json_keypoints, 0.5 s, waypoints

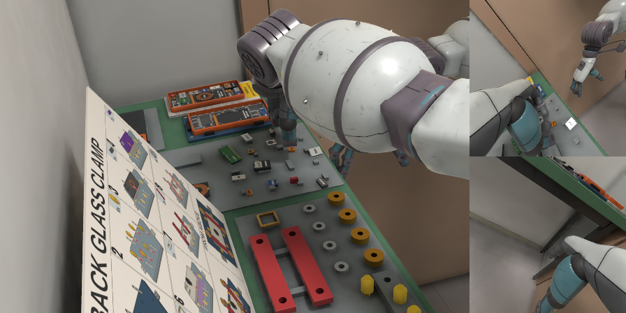R 351 -147 676, -9 -2 -100, 99 3 -9, 119, tips 21 -14 152, 30 130 154, 6 130 154. L 544 32 882, 0 0 -100, -6 100 0, 3, tips 24 -41 133, 27 -75 135, 9 -55 93. Base. Camera 585 902 1407, 6 -84 -54, -99 1 -11
{"right": {"points": [362.3, -144.7, 795.9, 281.9, -149.2, 683.0, 420.2, -144.6, 669.9], "thumb": [21.3, -13.7, 151.9], "index": [29.9, 129.6, 153.6], "middle": [5.8, 130.3, 154.5]}, "left": {"points": [544.0, 32.2, 1002.4, 543.2, 43.5, 882.3, 544.7, 20.3, 882.4], "thumb": [24.1, -41.3, 133.1], "index": [26.7, -75.0, 135.2], "middle": [8.7, -54.8, 93.0]}, "base": [0.0, 0.0, 0.000]}

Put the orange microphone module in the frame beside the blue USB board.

{"right": {"points": [362.4, -144.6, 796.1, 282.1, -149.2, 683.2, 420.4, -144.5, 670.1], "thumb": [21.2, -13.5, 151.9], "index": [30.0, 129.5, 153.6], "middle": [5.7, 130.2, 154.5]}, "left": {"points": [541.2, 30.7, 970.2, 540.8, 41.8, 850.1, 542.3, 18.6, 850.2], "thumb": [24.0, -41.4, 133.1], "index": [26.7, -75.3, 135.3], "middle": [8.7, -54.8, 93.1]}, "base": [0.0, -0.1, 0.000]}
